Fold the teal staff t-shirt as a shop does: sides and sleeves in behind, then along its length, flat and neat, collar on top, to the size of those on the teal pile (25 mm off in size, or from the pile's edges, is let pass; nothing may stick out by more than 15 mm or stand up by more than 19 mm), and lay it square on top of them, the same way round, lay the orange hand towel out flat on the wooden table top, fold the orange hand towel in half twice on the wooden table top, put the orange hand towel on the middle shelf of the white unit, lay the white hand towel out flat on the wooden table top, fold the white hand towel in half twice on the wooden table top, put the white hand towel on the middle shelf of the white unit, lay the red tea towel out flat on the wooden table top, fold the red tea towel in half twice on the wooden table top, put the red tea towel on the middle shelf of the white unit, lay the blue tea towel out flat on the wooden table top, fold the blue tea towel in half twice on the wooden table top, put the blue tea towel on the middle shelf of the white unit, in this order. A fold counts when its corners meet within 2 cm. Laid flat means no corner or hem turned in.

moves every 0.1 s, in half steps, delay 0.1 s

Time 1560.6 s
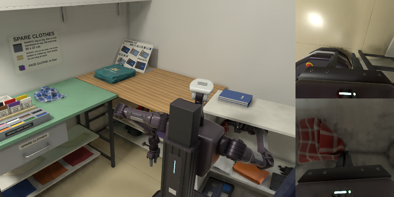C525 R664749668438518577483402510004e684742543 L522817620500600500560500580041e466697610

R472508514
R478506509
R484504506
hold
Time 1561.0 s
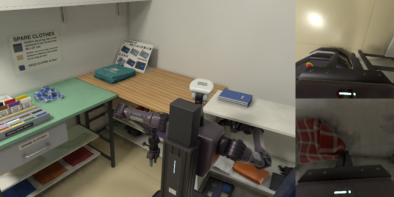C525 R659751671439519576482402511004e682743545 L522817620500600500560500580041e466697610

R499498499
R500498497
hold
hold
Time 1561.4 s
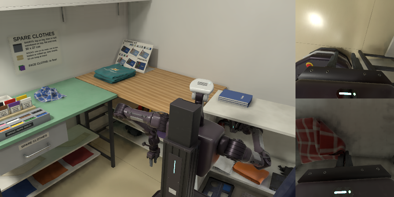C525 R658751671439519577482402511004e682743545 L522817620500600500560500580041e466697610

hold
hold
R502498496
hold
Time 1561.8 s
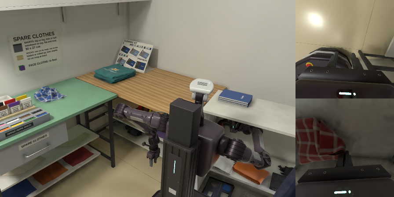C525 R658751671439519577482402511004e682743545 L522817620500600500560500580041e466697610

hold
hold
hold
hold
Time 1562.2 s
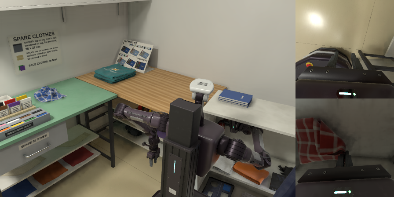C525 R658751671439519577482402511004e682743545 L522817620500600500560500580041e466697610

hold
hold
hold
hold
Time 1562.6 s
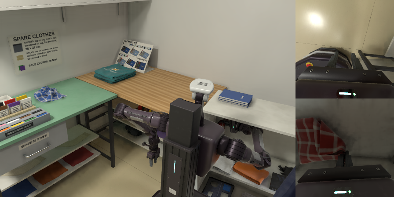C525 R658751671439519577482402511004e682743545 L522817620500600500560500580041e466697610

hold
hold
hold
hold
hold
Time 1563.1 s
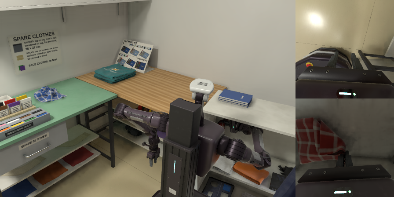C525 R658751671439519577482402511004e682743545 L522817620500600500560500580041e466697610

hold
R491504502
R483512507
R480524510
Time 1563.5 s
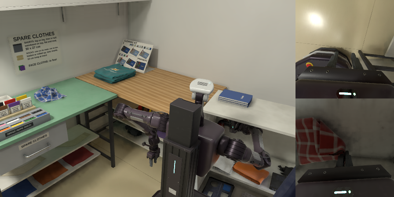C525 R657752672439519577482402511004e682743546 L522817620500600500560500580041e466697610

R480532510500500497500
R487540506498500494500
R497540500495500491500
R507536493494500490500
